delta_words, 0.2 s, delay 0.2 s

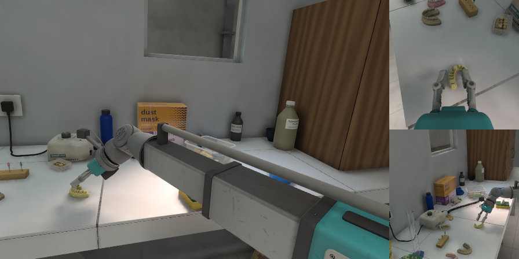R -296 327 584, -76 65 6, 8 0 100, 28. Camera 377, 2 27 96, 100 -6 0

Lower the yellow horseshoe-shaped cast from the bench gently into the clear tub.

R right 1 down 4 near 3 ccw 2 tipright 1
